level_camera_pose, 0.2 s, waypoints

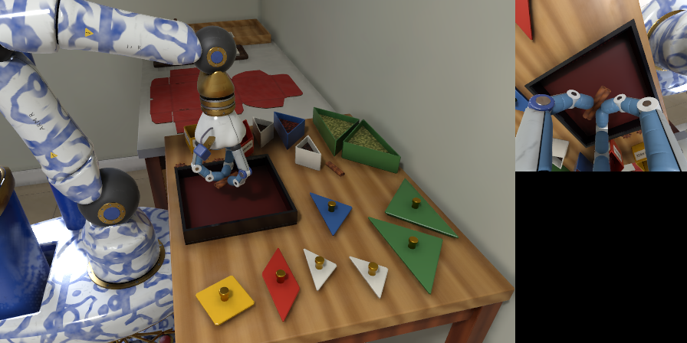R -74 446 630, 1 100 0, -72 1 70, 8, tips 0 -20 132, 7 5 132, -6 5 132. Base. Camera 1384, -1 56 83, 100 2 0
R482612407501600500428501570008t500500500i500500500m500500500 B500500500

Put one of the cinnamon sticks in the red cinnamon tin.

R482612421500600500414500551000t500504498i497497497m504497497
